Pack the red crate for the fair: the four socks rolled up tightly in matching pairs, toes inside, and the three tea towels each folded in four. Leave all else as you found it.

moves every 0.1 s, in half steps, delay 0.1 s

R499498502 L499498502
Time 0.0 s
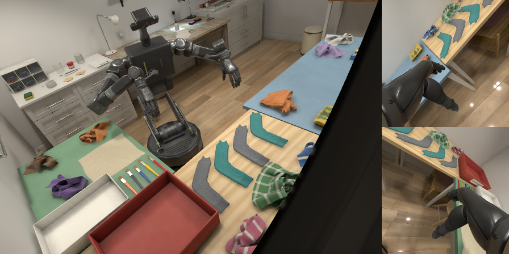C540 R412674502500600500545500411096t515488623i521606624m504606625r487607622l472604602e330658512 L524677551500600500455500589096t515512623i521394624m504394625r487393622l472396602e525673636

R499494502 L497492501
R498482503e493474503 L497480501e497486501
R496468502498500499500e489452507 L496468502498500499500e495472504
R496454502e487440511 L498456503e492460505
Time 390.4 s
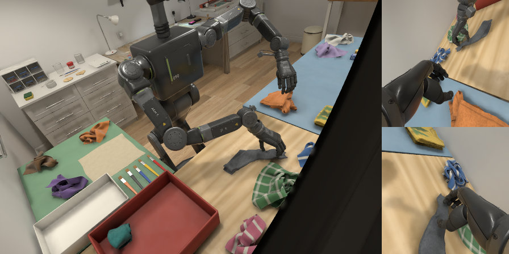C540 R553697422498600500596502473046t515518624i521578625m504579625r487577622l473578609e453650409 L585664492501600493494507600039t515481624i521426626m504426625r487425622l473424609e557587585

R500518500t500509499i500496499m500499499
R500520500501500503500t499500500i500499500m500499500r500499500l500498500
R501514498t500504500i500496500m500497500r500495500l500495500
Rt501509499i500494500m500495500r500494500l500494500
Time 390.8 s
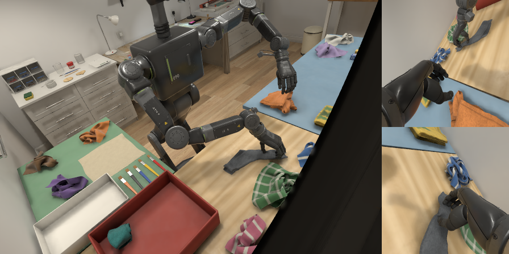C540 R553701421495600501596505473037t515523624i521574625m504576625r487575622l473578609e455651410 L585664492501600493494507600039t515481624i521426626m504426625r487425622l473424609e557587585

Rt501516497i500492499m500495499l500495500
R496506500501500503500t501515496i500491498m500494499r500496500l500496500
Rt500511497i500492498m500494499r500496500l500495500
R497504498502500504500i500494499m500495500r500495500l500495500
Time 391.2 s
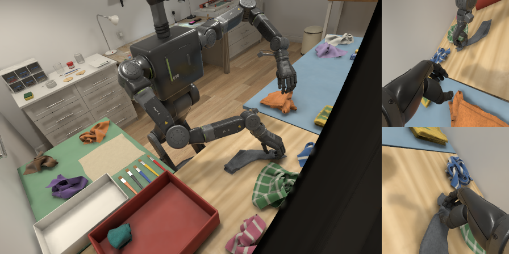C540 R554702421495600501596505473019t516535622i521567624m504570624r487569622l473571609e455650411 L584664492501600493494507600039t515481624i521426626m504426625r487425622l473424609e557587585

Rt500504499i500496500
R497504498500502504500t500503499i500496500m500497500r500497500l500497500
R496504500500502504500t500504499i500496500m500497500r500497500l500497500
Rr500497500
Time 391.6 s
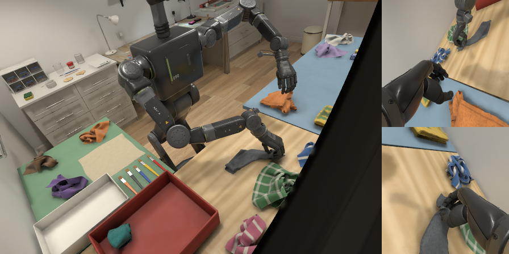C540 R554702421493600502596507473009t516539620i521561623m504565624r487564622l473566609e456650411 L584664492501600493494507600039t515481624i521426626m504426625r487425622l473424609e557587585

R497504498502500504500t500504500i500497500m500497500r500497500l500498500
R497504498501500505500t500505499i500497500m500497500l500498500
Ri500496500m500497500r500498500l500498500
R496506500500500500500t500506498i500496499m500497500r500497500l500497500
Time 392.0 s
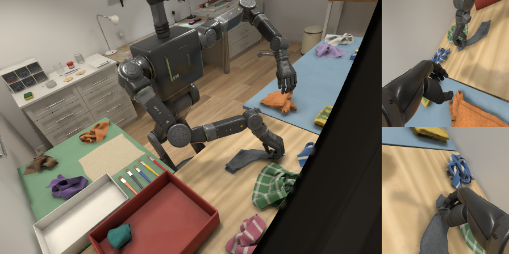C540 R554702421491600502596510473006t516540621i521559624m504563624r487561622l472563609e457649411 L584664492501600493494507600039t515481624i521426626m504426625r487425622l473424609e557587585

Rt500507498m500497499
Ri500495498m500497499l500498500
Ri500495499r500499500
Rm500497500r500499500l500499500
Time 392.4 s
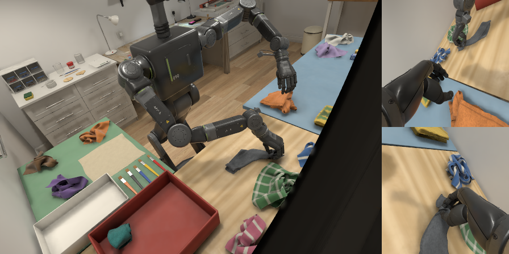C540 R554702421491600502596509473003t516541621i521558624m504561624r487558622l472560609e457649411 L584664492501600493494507600039t515481624i521426626m504426625r487425622l473424609e557587585

R493500500500500500500l500499500
R493494500499500497500t501508498m500497500r500498500
R491486499497500493500i499494498m500497499l500498500
R491478499497500489500t501508497m500497499r500498500e483500485
R490472501497500489500t501508497i499493498m500497499l500498500
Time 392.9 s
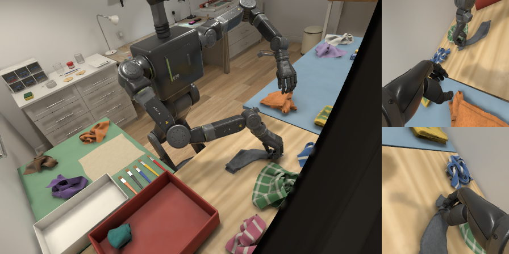C540 R553700421494600501596506473002t516542622i521558624m504559624r487556622l472559609e455650410 L585665492501600493494507600039t515481624i521426626m504426625r487425622l473424609e557587585

R491468499497500489500r500499500
R490466501498500492500t501508497
R488466500498500492500t501509497i500492498r500499500l500499500
R487468502498500492500m500497500
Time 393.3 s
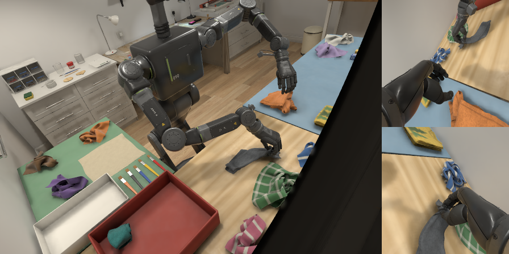C540 R552695421501600499596499473001t516542622i520558625m504558624r487555622l472557609e451650407 L584664492501600493494507600039t515481624i521426626m504426625r487425622l473424609e557587585

R486474501499500495500m500497499
R490478501499500497500t501510496i500491497m500496499r500499500l500499500
R491482499499500497500r500498500
hold
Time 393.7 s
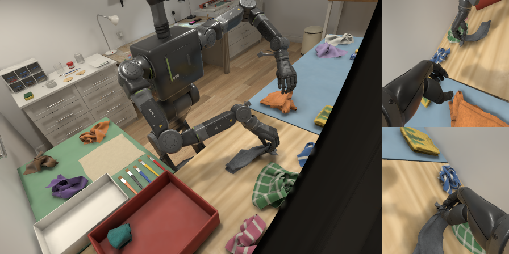C540 R550689422505600498596494473001t516542622i521557625m504558624r487554622l472556609e448650405 L584664492501600493494507600039t515481624i521426626m504426625r487425622l473424609e557587585

R496496500
Rl500499500
hold
Rt501511496
R493490500500498500500
R487478502500496500500
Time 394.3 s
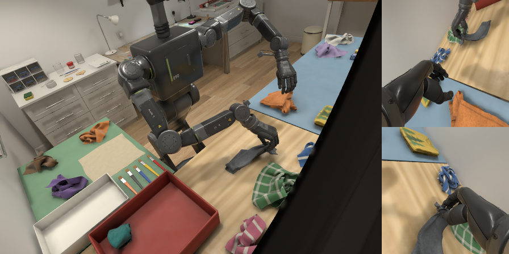C540 R549688422506600498596493473000t516542622i521557625m504557625r487553622l472555609e448650405 L585664492501600493494507600039t515481624i521426626m504426625r487425622l473424609e557587585

R478464501501494503500m501496499
R471456499501494503500i499491497
R465446495501492503500
R463442496502490504500r500499500
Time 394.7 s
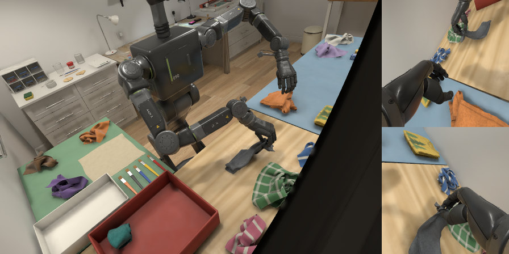C540 R545681422505600498597495476000t516542622i521557625m504557625r487553622l472555609e445648401 L585664492501600493494507600039t515481624i521426626m504426625r487425622l473424609e557587585

R459440494501488505500l501499500e486468466
R459440491501486505500
R459440487501484505500
R458442484501484505500
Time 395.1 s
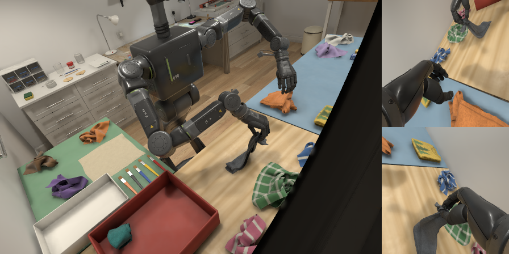C540 R537669421502600499599497485000t516542622i521557625m505557625r487552622l473554609e442643395 L584664492501600493494507600039t515481624i521426626m504426625r487425622l473424609e557587585

R459440482500484507500
R462440486500484507500
R467440489501484505500
R471438490501482505500
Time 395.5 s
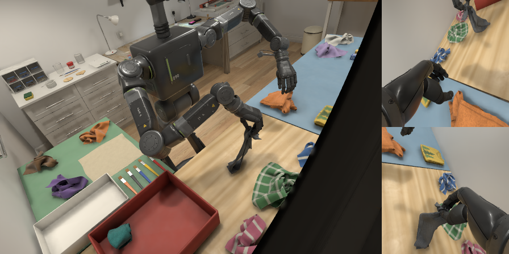C540 R529657418498600499600502496000t516542622i521557625m505556625r487552622l473554609e438636389 L584664492501600493494507600039t515481624i521426626m504426625r487425622l473424609e557587585

R475434492500480504500
R478432494500476504500
R480434498500476504500
R485440498500478504500
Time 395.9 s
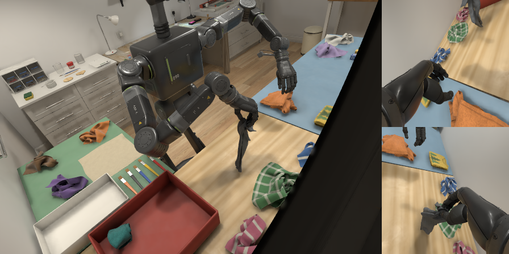C540 R523643416495600499599505512000t516542622i521557625m505556625r487552622l473554609e437628385 L585664492501600493494507600039t515481624i521426626m504426625r487425622l473424609e557587585

R489450498501482503500
R494462499501486503500
R494476499
hold
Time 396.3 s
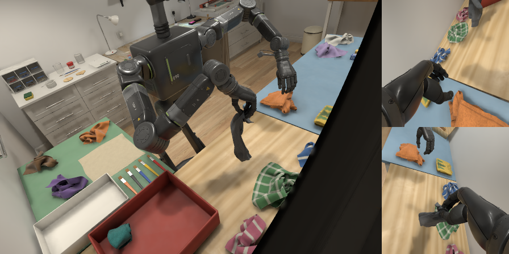C540 R521633416493600498597507525000t517542622i521557625m505556625r487552622l473554609e440622383 L585664492501600493494507600039t515481624i521426626m504426625r487425622l473424609e557587585

hold
hold
hold
hold
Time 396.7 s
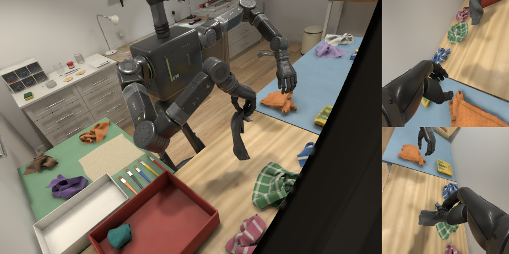C540 R521632416493600498596507526000t517542622i521557625m505556625r487552622l473554609e440621383 L585664492501600493494507600039t515481624i521426626m504426625r487425622l473424609e557587585

hold
hold
hold
hold
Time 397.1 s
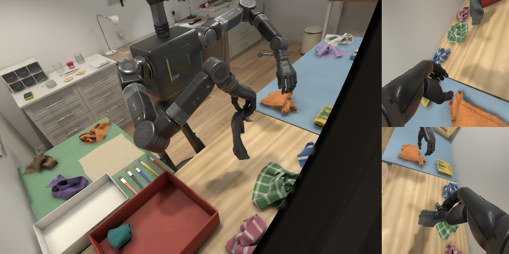C540 R521632416493600498596507526000t517542622i521557625m505556625r487552622l473554609e440621383 L585664492501600493494507600039t515481624i521426626m504426625r487425622l473424609e557587585

hold
hold
hold
hold
